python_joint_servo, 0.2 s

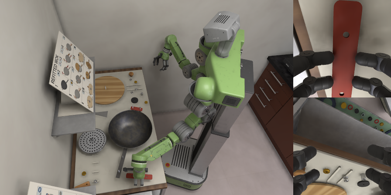R joints 46 -20 75 55 87 -150 -120, 416 -404 128, 23 32 -92, -82 58 0, 66, tips 18 -41 142, 18 41 143, -18 41 142, -18 -41 143. L joints 53 -32 82 49 43 -123 95, 301 495 48, 0 0 -100, 27 -96 0, 24, tips 18 23 130, 18 -18 130, -18 -19 130, -18 21 131. Torso joints 742. Base. Camera 170 883 1327, 16 -61 -78, -96 -29 2
right.servo_j([0.804, -0.342, 1.310, 0.968, 1.514, -2.615, -2.086])
right.gripper.move(0.066)
right.move_thumb(0.018, -0.041, 0.142)
right.move_index(0.018, 0.041, 0.143)
right.move_middle(-0.018, 0.041, 0.142)
right.move_ring(-0.018, -0.041, 0.143)
left.servo_j([0.933, -0.563, 1.439, 0.856, 0.743, -2.145, 1.650])
left.gripper.move(0.024)
left.move_thumb(0.018, 0.023, 0.130)
left.move_index(0.018, -0.018, 0.130)
left.move_middle(-0.018, -0.019, 0.130)
left.move_ring(-0.018, 0.021, 0.131)
torso.move(0.742)
base.move(0.000, 0.000, 0.000)

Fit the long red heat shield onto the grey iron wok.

right.move_middle(-0.018, 0.041, 0.143)
right.move_ring(-0.018, -0.041, 0.142)
left.servo_j([0.897, -0.594, 1.499, 0.884, 0.799, -2.236, 1.507])
left.gripper.move(0.010)
left.move_thumb(0.018, 0.017, 0.127)
left.move_index(0.018, -0.006, 0.124)
left.move_middle(-0.018, -0.006, 0.124)
left.move_ring(-0.018, 0.007, 0.124)
